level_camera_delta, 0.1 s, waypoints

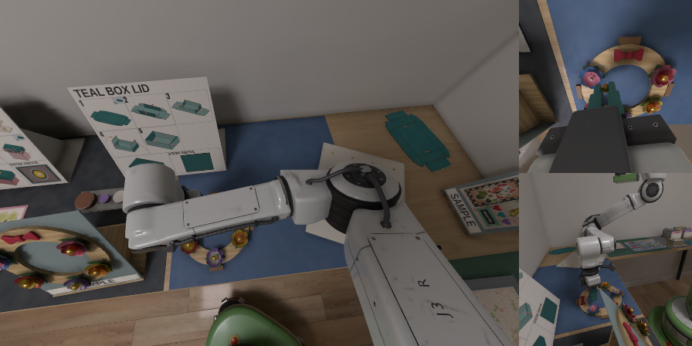R -187 510 98, 0 100 0, 96 0 27, 13. Base. Head 29 66. Camera 575, 0 91 41, 100 0 0

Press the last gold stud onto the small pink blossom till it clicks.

R476506503500499501487 B501500500 E498499
